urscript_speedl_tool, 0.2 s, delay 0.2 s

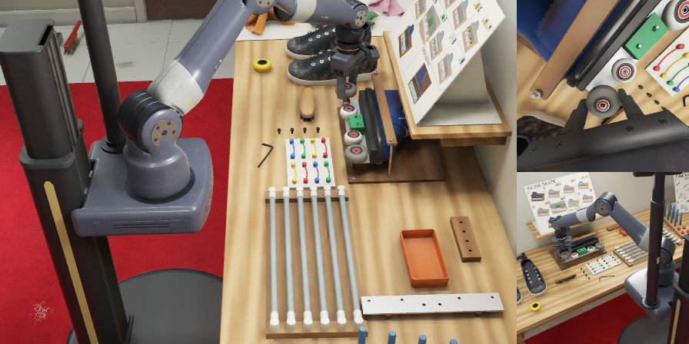R 200 1045 1628, 0 100 0, -53 0 -85, 57. Base. Camera 1144, -2 63 78, 100 4 0

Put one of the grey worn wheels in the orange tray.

speedl(in_tool([-0.007, 0.135, 0.004, -0.03, -0.03, -1.13]), a=5)
rq_move(129)
set_base([0.000, 0.000, 0.00])
